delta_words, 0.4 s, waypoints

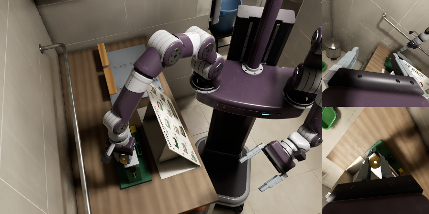R -166 924 457, -1 100 -8, -97 0 23, 29. L 269 826 349, -84 32 -44, -54 -34 77, 94. Base. Camera 1170, -2 80 60, 100 3 0

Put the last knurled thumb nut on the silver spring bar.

R right 3 down 5 away 2 tipnear 10 tipleft 1 close 4 L right 0 tipaway 0 B500500500
